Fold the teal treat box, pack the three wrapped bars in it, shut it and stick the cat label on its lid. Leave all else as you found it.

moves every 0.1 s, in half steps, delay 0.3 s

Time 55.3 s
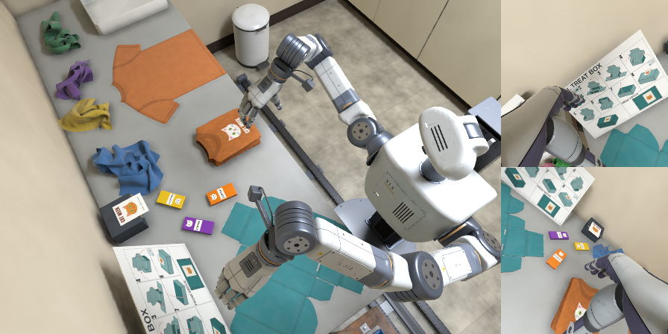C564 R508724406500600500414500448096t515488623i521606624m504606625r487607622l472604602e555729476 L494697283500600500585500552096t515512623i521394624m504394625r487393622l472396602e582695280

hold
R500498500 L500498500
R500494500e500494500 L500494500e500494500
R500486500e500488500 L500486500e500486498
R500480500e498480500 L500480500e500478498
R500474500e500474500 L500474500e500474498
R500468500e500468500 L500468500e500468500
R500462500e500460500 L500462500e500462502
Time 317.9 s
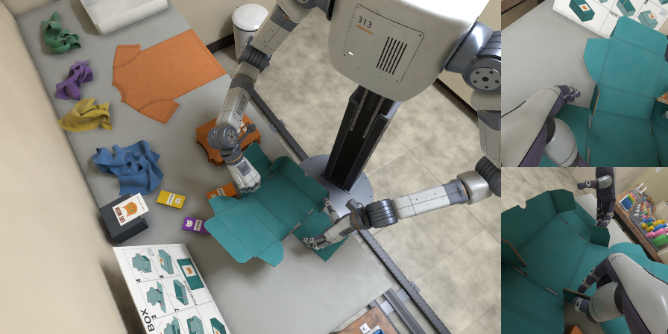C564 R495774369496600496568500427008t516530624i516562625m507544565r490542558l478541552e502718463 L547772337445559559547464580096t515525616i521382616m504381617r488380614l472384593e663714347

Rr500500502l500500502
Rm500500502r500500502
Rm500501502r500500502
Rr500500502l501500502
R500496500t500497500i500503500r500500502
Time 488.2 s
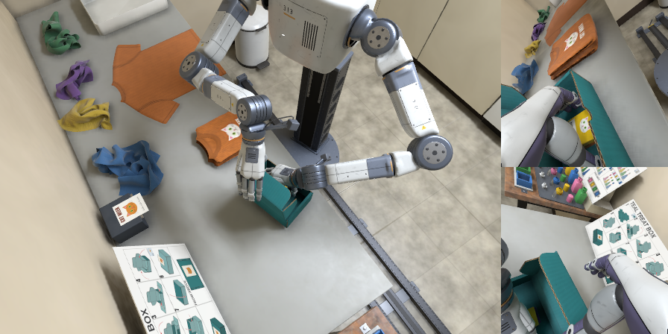C564 R503731352508599506484508402096t515488623i521605624m504607625r488607622l472603603e460706438 L523778374492599491575501434089t515506625i521404627m504399625r488398622l472398604e623714366

L553492443528502520500t500495500i500506500m500511500r500511500l500509502
L557502439532504522500t500495500i500505500m500505500r500504500
L555506441530504522500t500496500i500503500m500504500r499505500l500504500
L553512441530502522500t500496500i500502500m500502500l500503499
R500502498 L551526443532502522500t500493500i500504500m500503500
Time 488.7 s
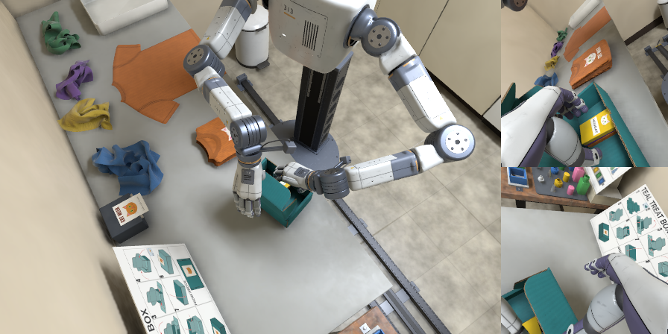C564 R503730344514598516481518404096t515487623i521605624m504607625r488607622l472603603e464697433 L532764364478597509572522434057t515490624i521418625m504418625r488417622l472414610e633708369

L547546445532502522500t500498500i500501500m500501500l500501500
L535548459524500518500
L516528480512500508500t500502500i500499500m500499500
L504514496i500499500
L498518502
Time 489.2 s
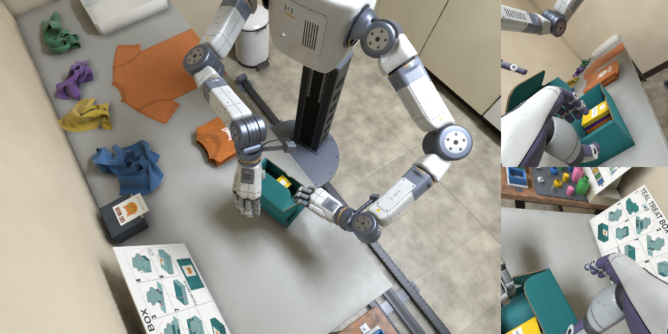C564 R503730344514598515481518403096t515487623i521605624m504607625r488607622l472603603e464697433 L545770350459584536562555444047t515484624i521422625m504421625r487420622l472418609e630717371

L500528502500500498500
L502528500
L502522498
L500518500m500503500
hold
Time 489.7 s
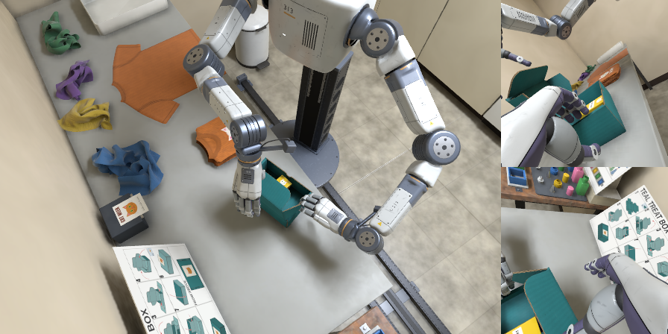C564 R503730344514598515481518403096t515487623i521605624m504607625r488607622l472603603e464697433 L547776349457582538561558446051t515486624i521421625m504419625r487420622l472418609e627720371

Li500503500m500506501
Lm500507501
Li500504500
Lm500508501
R500500500 Li500504500m500509500
Lm500509500
Li499504500m500510500
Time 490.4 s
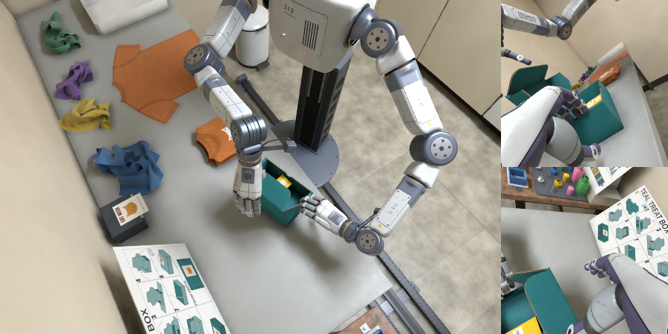C564 R503730344514598515481518403096t515487623i521605624m504607625r488607622l472603603e464697433 L547776349455581539560559446052t515486624i521419625m504417625r487420622l472418609e626720371

hold
Lm500511500
hold
Li500504499m500511499
Lm499511499
Lm499512499
hold
Li501502500m500512499
Lm500512498
Lm500513498
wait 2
Li500501500m500513498
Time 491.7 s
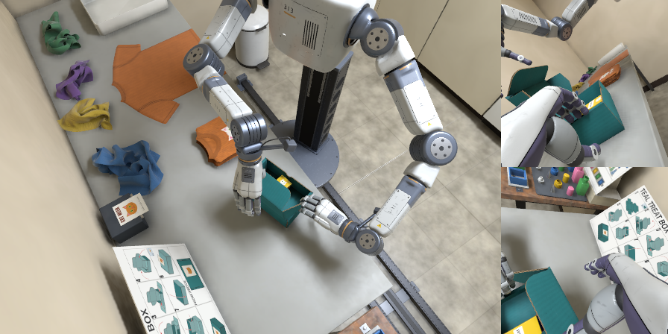C564 R503730345514598515481518403096t515487623i521605624m504607625r488607622l472603603e464698433 L546776349455580539559559446050t515486624i521422626m504419625r487420622l472418609e626720371

Lm500514498
Li500501501
hold
hold
Li500501500m500515497
hold
Li500501500
Li501500500m500516497
Li500499500
hold
hold
Lm500516497
hold
hold
Lm500517497
hold
hold
Li500498500
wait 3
Lm500517497
hold
hold
Li500500499
Li500501500
hold
hold
R502526504506500496500t500505502i500498501m500497500r500497500l500498501e492496504
R506546510508500492500i500496501m500495500r500495500e486496506
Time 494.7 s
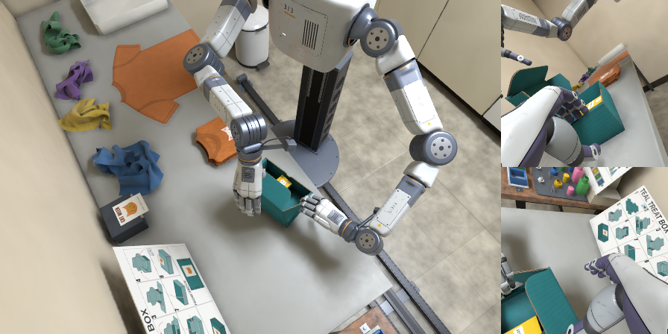C564 R503730345514598515481518403096t515487623i521605624m504607625r488607622l472603603e464697433 L546776349455580539559559446050t515486624i521420625m504420625r487420622l472418609e626720371

R512540518506502494500e480494510
R520522524t499507501i500499500m501500500r500495500l500499500e478488510
R524514526t500513502i499497501m500499500e478486512
R524514528t500519502i499493502m500497500e482486508 Lm501517498
R526514528t501520501i499490503m500495501r500498500l499502499e488502508
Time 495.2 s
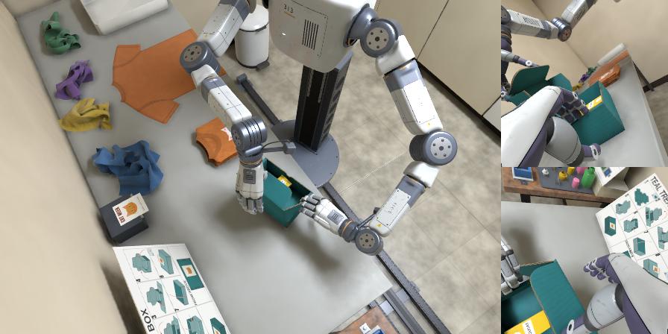C564 R506737349517597519481522404094t515493625i521601625m504602625r488601622l473598605e460696435 L546776349455580539559559446050t515486624i521420625m504420625r487420622l472418609e626720371

R528514528t501516500m500495501l499502499 L502520498
R526516530t501510499i500494501m500496500r500498500l499501500
R526520528t501506499i500496500m500496500r500497500l499500500 Lm500517497
R524534526t501505498i501494499m500495499r500495500l500498501
R524550522t500505498i502490498m500491499r500488500l500491502 Lr499496499
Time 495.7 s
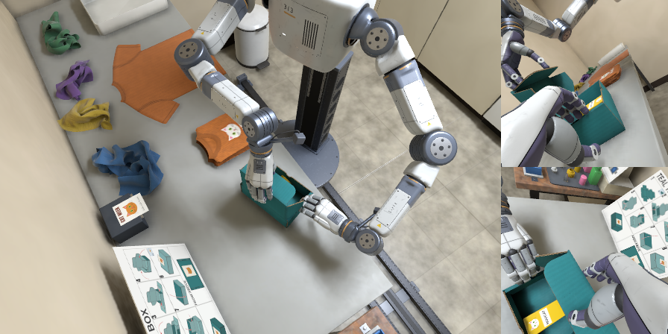C564 R513740358517597518481521404062t515518626i520592628m504597626r488598622l473595607e457696437 L547776349455580539559560446050t515486624i521421625m504420626r488422622l472418609e626720371

R522558518t500500499i502492498m500494500 Lm501520496r499494499
R520562516502498500500t499495500i502493499l500495501 Lr498493499
R520564514498496502500t499494500i502498500m500501500 Lm501522495r497492500
R520560514496496506500t499495500 Lr497492500
R520560516494496508500t499496500i503495501 Lm501523494r497491500
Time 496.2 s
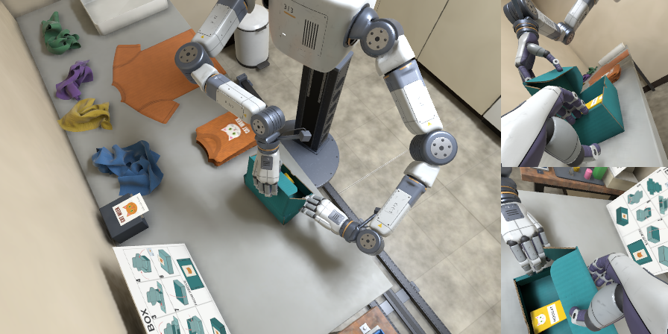C564 R517750364517597517479520404056t516518624i519590625m504588626r488585622l472587609e456703439 L547776349454580539559560446052t515486624i521420625m504417626r489424621l472418609e626720371

R522554516494496510500t499497500m500501500 Lr496491499
R520542514498496506500t499498500 Lm501524493
R518530510i504487503 Lm501525493r496491499
Rt499499500 Li501502500m501525493r496491500
Lm501525493r496492500
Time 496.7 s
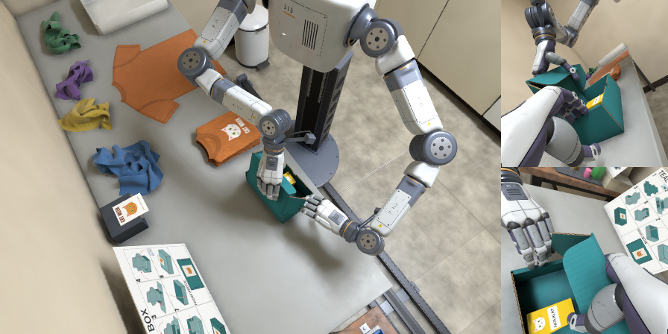C564 R519759365509599507477509403072t516510624i517601623m503592625r488585622l472587609e457708441 L547776349454580539559560446052t515486624i521420625m504417626r489422621l472418609e626720371

Rt499500500i502492502
R508516502508494496500t500501500i501497501e502498498 Lm501526493
R504514500510494492500t500499500i500501500m500501500r500501500l500501500
R500512498510496490500t500497500i501503500m500503500r500504500l500503500 Lm501526492
R496510496508498490500t499496500i501503500m500504500r500505500l501502500 Lm501526492
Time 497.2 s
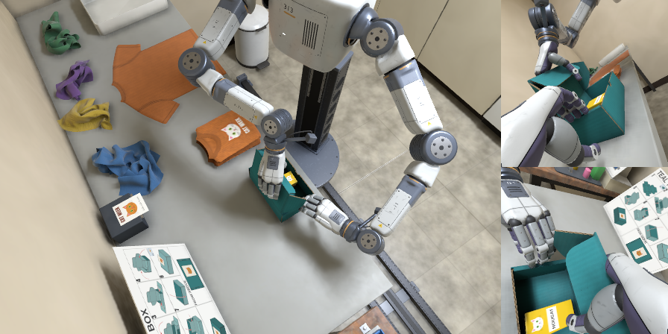C564 R519759366510599508477510403072t517509624i516601623m503591625r488585622l472587609e456708441 L547776349454580539559560446051t515486624i521420625m504418625r487419622l472418609e626721371

R494508494508498492500r500503500l501501500 Li500501500m501526492r497496499
R492508492508498492500l500502499 L498514496
R490506492506500492500 L502502492m501526492r499499500
R488504492506500492500m501498500 L504486482498502490500m501514497r501504501l500504500
L505466464498514494500t500493499i500505500m500492503r502511501l500507500
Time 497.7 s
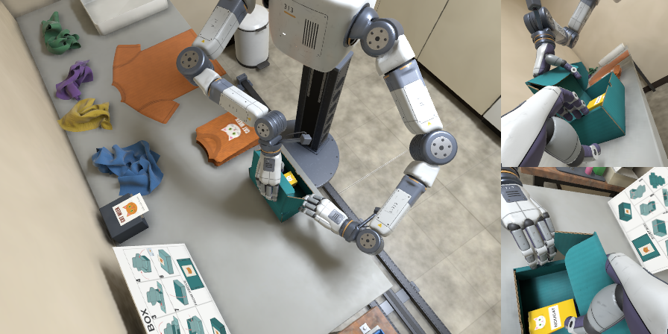C564 R518759365518597513478517404081t517505625i516606623m503595625r488589622l473590609e455708442 L547776349454580539559560446049t515486624i521422625m504421625r485416621l472418609e626720371

Rt498501500l499503499 L499456450500522498500t500497500i500502500m499484506r502507500l500502500
Rt498502500 L471462452500512498500m499489503
L445474461500498498500
L458486479
Rt498502500 L484496494m500499500
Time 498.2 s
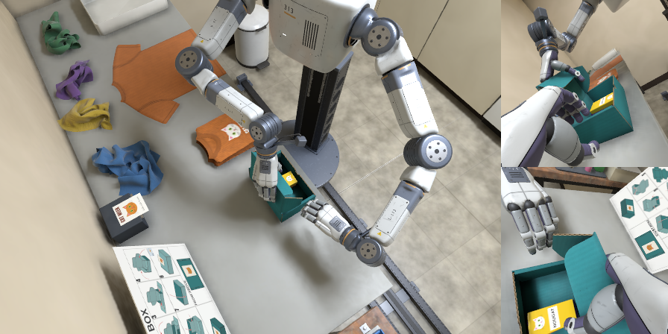C564 R517758364522596514478519404081t517504624i517605623m504594625r488589622l473589609e454708443 L546768340461582542555558440042t515482624i521424625m504426625r487423621l473422609e617718365

hold
hold
R498508498t498502500 L488498504
R498510498 L478494510
L478496516500502500500
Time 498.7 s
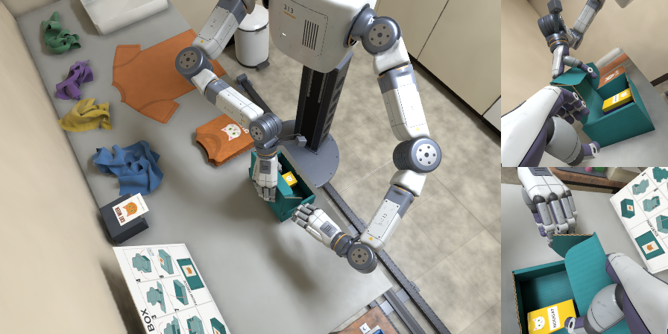C564 R517758364522597514478519404080t517504624i517605623m504594625r488589622l473589609e454708443 L540766338460582542557557441044t515483624i521424625m504424625r487423621l473421609e612718364

Rt498502500 L484500518
L488502518
Ri499500500 L490500518
L492500512
L496502504
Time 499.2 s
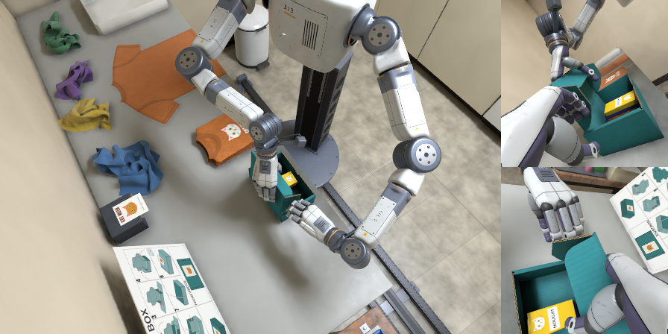C564 R517759364522597514478519404080t516505624i517605623m504594625r488589622l473589609e455708443 L535765342461582542556557440044t515483624i521424625m504424625r487423621l473421609e613718364

hold
Rt498502501
Lm500497501
R500510500498500504500 L500504500
R504512502494500510500 L504508502
R508512504492500516500t498499500i504493503r500501500l500502499 L506510504m500497501
